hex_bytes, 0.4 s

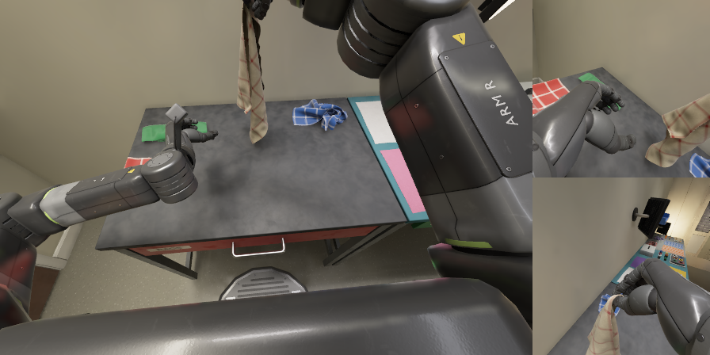R -28 148 537, 7 81 58, 93 -26 25, 0, tips 15 41 125, 22 52 126, 4 47 125, -12 47 122, -28 49 109. L -165 371 394, 43 49 76, 87 0 -50, 52, tips 15 -13 125, 21 -80 125, 4 -80 126, -13 -81 121, -28 -83 109. Base. Head -5 56. Camera 1410, 0 84 55, 100 0 0

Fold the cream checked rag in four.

7F980380D800800800FF5800800800800800800800800800800800800800800800800800800800800800749800800800800800800800800800800800800800800800800800800800800
